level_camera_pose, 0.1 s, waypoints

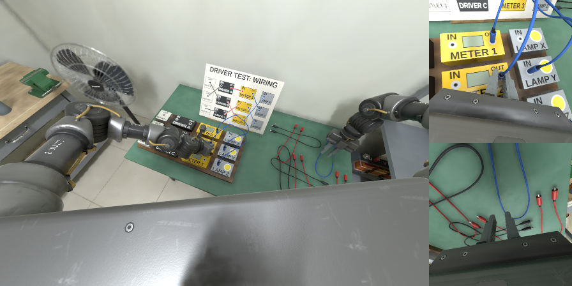R 566 654 310, -16 97 -20, 78 0 -62, 20. L -20 667 366, 44 76 48, 73 0 -68, 12. Base. Camera 732, 0 87 49, 100 0 0
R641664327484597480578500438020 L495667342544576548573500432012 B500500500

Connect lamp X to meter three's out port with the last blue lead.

R642671327484597480578500438020 L495667341544577546573500431000
